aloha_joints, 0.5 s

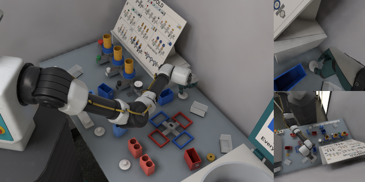R joints 21 38 62 33 -51 5, 501 -574 53, 0 0 -100, 94 -35 0, 14, tips 15 26 124, 15 67 125, 6 43 74, -10 40 66, -22 39 60. Torso joints 424. Base. Camera -555 -525 1186, 66 11 -74, 17 -99 0
[0.362, 0.667, 1.084, 0.572, -0.887, 0.080, 0.15, 0.015, 0.026, 0.124, 0.015, 0.067, 0.125, 0.006, 0.043, 0.074, -0.010, 0.040, 0.066, -0.022, 0.039, 0.060, 0.424, 0.000, 0.000, 0.000]

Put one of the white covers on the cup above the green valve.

[0.415, 0.629, 0.957, 0.572, -0.828, -0.001, 0.15, 0.015, 0.026, 0.124, 0.016, 0.068, 0.125, 0.006, 0.043, 0.074, -0.010, 0.040, 0.067, -0.021, 0.039, 0.060, 0.424, 0.000, 0.000, 0.000]
